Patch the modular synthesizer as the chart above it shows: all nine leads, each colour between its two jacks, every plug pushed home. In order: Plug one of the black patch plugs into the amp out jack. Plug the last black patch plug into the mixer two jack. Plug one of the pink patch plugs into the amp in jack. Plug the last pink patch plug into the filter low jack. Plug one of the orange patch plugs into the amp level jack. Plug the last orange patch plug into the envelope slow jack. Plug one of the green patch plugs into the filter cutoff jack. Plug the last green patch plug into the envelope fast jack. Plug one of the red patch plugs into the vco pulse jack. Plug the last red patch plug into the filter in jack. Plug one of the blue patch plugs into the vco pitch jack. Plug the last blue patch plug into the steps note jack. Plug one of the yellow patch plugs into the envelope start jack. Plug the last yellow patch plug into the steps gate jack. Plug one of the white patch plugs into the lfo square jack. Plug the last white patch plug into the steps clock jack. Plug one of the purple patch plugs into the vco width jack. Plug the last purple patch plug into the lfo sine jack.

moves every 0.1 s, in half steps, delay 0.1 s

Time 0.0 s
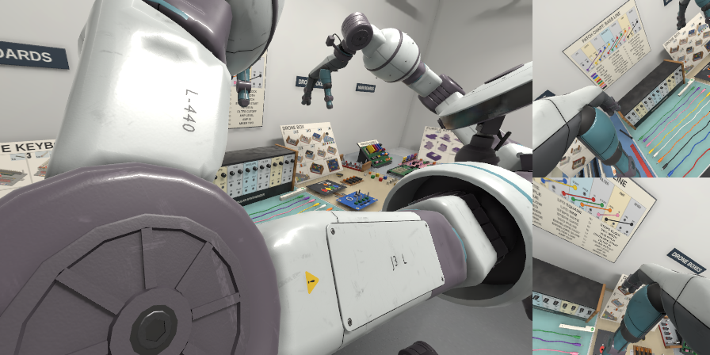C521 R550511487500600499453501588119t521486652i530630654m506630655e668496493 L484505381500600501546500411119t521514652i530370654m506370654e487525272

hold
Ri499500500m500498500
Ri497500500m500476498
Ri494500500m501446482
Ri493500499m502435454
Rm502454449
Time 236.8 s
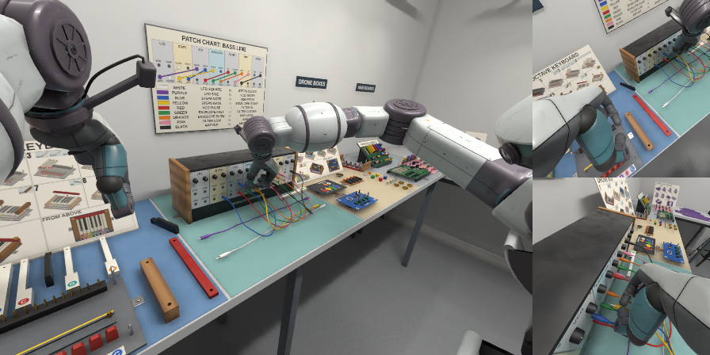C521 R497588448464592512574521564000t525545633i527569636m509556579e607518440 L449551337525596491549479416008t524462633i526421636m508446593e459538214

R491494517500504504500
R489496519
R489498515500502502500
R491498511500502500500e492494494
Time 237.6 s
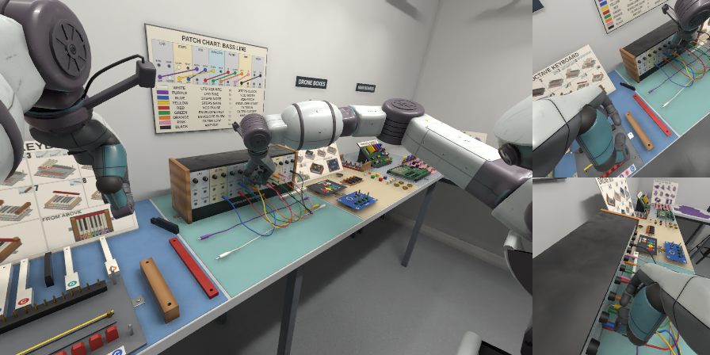C521 R493587453463592513575522562000t524545633i527569636m509556579e605518439 L449551336525596491549479416008t524462633i526421636m508446593e459538214

R498500502
hold
hold
Rt501505498i501494496
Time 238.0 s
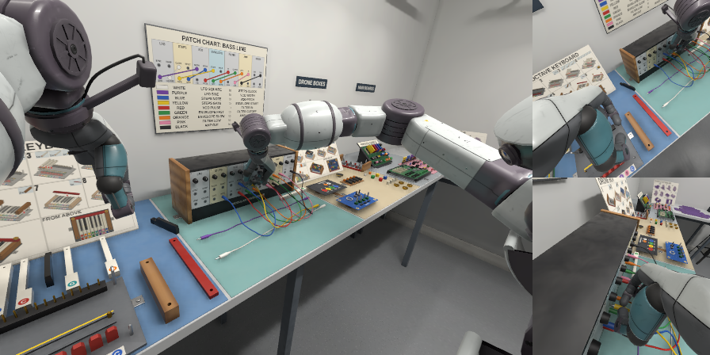C521 R493586453463592513575522562000t524545633i527569636m509556579e605518439 L449551337525596491549479416008t524462633i526421636m508446593e459538214

Rt501506497i502493495
Rt501508497i502492495
Rt501506498i501493496
Rt501505498i501494496
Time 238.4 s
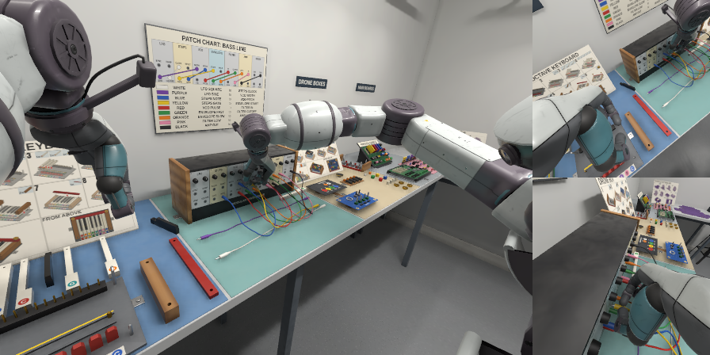C521 R493586453463592513575522562000t524545633i528569635m509556579e605518439 L449551337525596491549479416008t524462633i526421636m508446593e459538214

Rt501504499i501495497
Rt501506498i501494496
R498500502t502510496i502490494m500500501
Rt502513494i502487492
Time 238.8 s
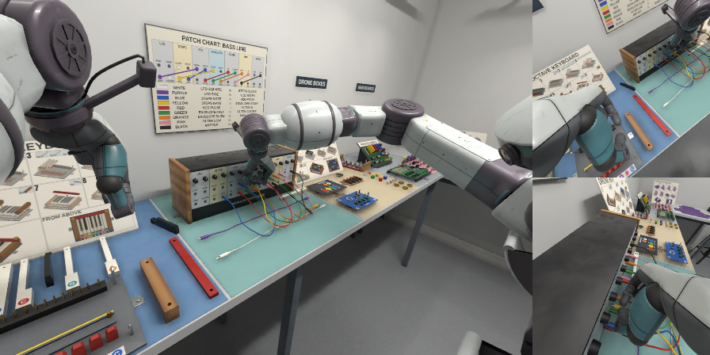C521 R493586453463592513575522562000t524545633i527569635m509556579e605518439 L449551337525596491549479416008t524462633i526421636m508446593e459538214

R496500504t503514493i503486491
Rt503517491i504483489
R496500504t503520489i504481487m500500499
Rt504522487i505478484
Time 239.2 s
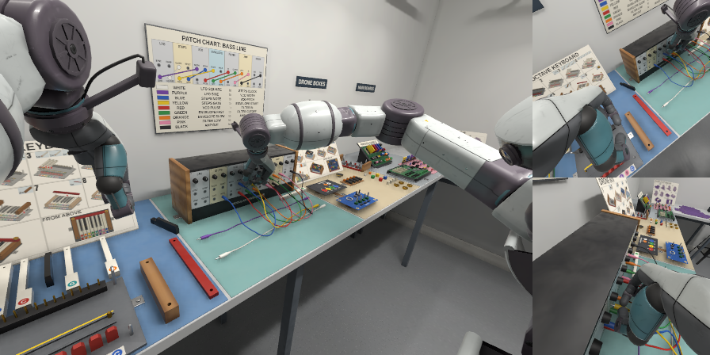C521 R493586453463592513575522562000t524546633i527569635m509556580e604519439 L449551336525596491549479416008t524462633i526421636m508446593e459538214

R496502506t505525485i506476482
Rt505527483i506474479
R496500506
hold
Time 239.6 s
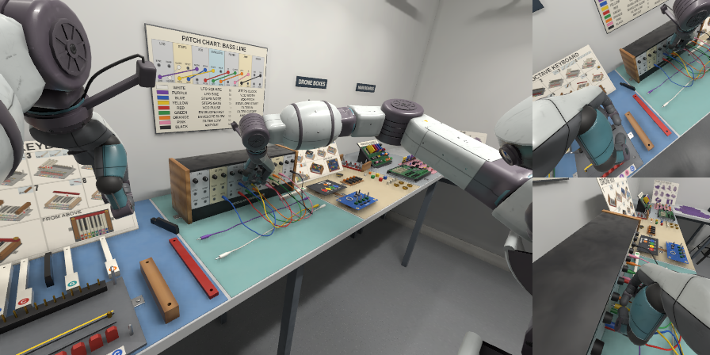C521 R492586453462592513575522562000t524546633i527569636m509556579e604519439 L449551336525596491549479416008t524462633i526421636m508446593e459538214

R498500504
R496500506
R494502508
R493502512
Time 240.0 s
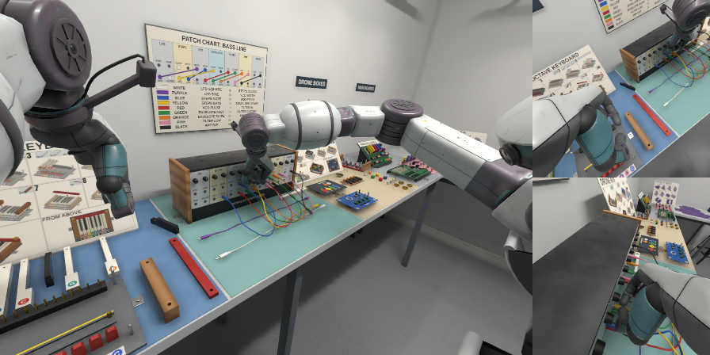C521 R492586454463592513575522562000t524547633i527569636m509556579e604519439 L449551336525596491549479416008t524462633i526421636m508446593e459538214

R491502515
R489500517
R489500517
R487500519
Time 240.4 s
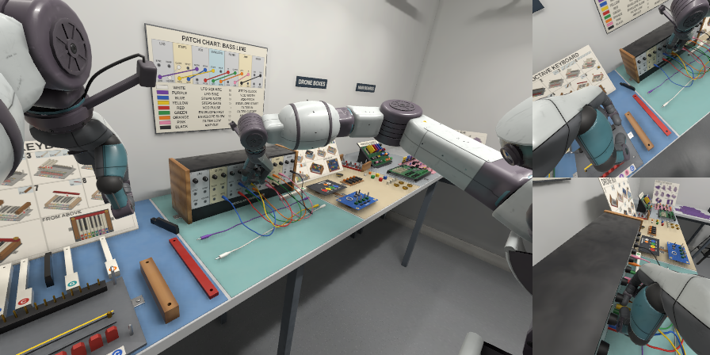C521 R491586455463592513575522562000t521547632i527569636m509556579e603519438 L449551336525596491549479416008t524462633i526421636m508446593e459538214

R489502519
R487500519t508526483i506474480
R489500519
hold
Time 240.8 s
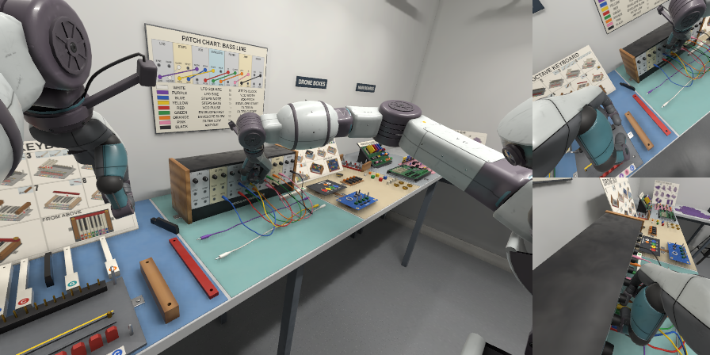C521 R490586456463592513576522562000t519548632i527569636m509556579e601520438 L449551336525596491549480416008t524462633i526421636m508446593e459538214

R491502517
hold
Rt507520489i505479486
R493502512t503507497i502492496
R496502508t500499500i500501500 L498504508
R498502502 L514508525
R500502498t501499500 L533510546502502500500
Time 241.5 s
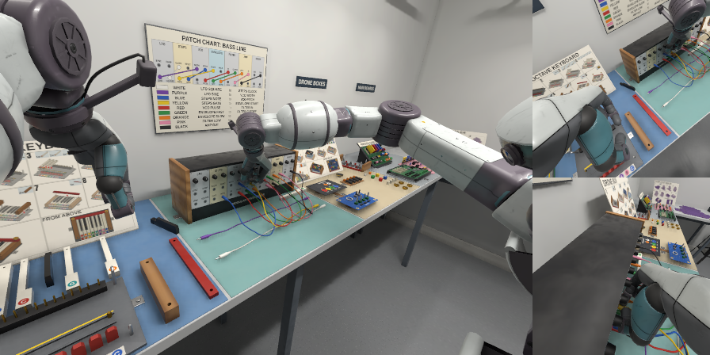C521 R490586456463592514576522562000t518547632i527570636m509556579e602520438 L449551336525596491550480416008t524462633i526421636m508446593e459538214

R502502496t501499500i500501500 L554514571504504500500e484486541
R504498496t500497500i499503500e502492500 L571518588506504500500e483476557
R510482495t502492501i499508500m500499504e508486500 L580520599506504498500
R519460491t503492501i499509499m500500507e520476501 L582520603506506498500
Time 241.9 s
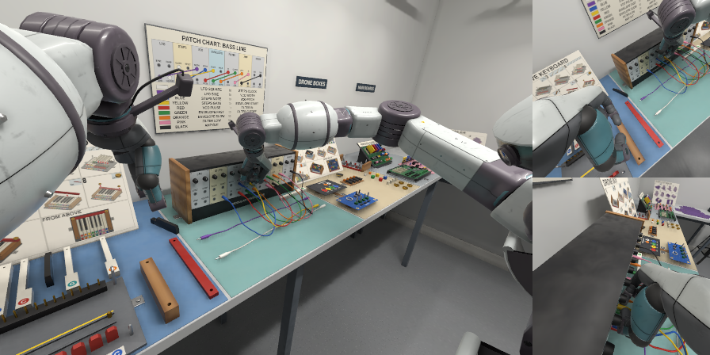C521 R490586456463592513575522562000t519545632i527572636m509556579e602519438 L459554350525596493548481414008t524462633i526421636m508446593e456535223

R540448468502500498500t504495501i500505499m500500507e534466502 L583522605508506498500
R561446444502500496500i500500499m500500508e544456501 L585522605508504498500
R584450429504494494500t502500500m500500506e560458506 L585520605508504498500
R600456434504484494500i500499500m500499505e585464513 L585520605508506498500
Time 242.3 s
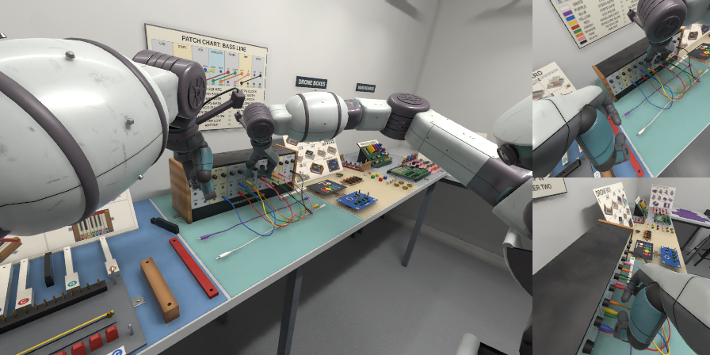C521 R498577449463592514576520562008t523538633i526579635m509555587e608513438 L476558372527596495544484412008t524462633i526421636m508446593e451530240

R614464465500468494500e624476523 L585522605508506498500
R622470499496454494500m500500502e654492527 L585522605508504498500
R622474525494448494500e668508524 L585522607508504500500
R614478535494446494500e671520516 L585522607506506500500
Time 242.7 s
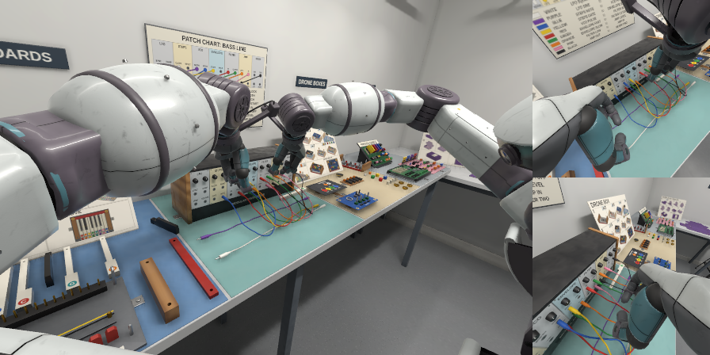C521 R520569441464593508562517577007t524538633i526578635m509554592e632507442 L493562393528596499540487409008t524462633i526421636m508446593e450527262

R609480539496444494500e667536508 L583522605506506498500
R607478540496444496500e665568506 L581522605508504496500
R607480540496444496500e652578497 L581520605508504498500
R609480541496446496500e643582487 L583522605508506498500
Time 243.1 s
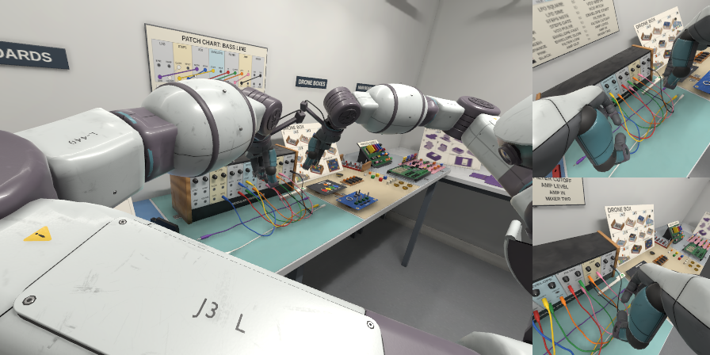C521 R543564448468594492528518594008t524538633i526578635m509554593e667515445 L510567415530596501537490408008t524462633i526421636m508446593e452525287

R607480540498446494500 L583522605508506498500
R606480538498444494500 L583522605508504498500
R604480538498444494500 L580524601508504498500e545516609
R604478538498444496500 L576530600508504498500e548516601
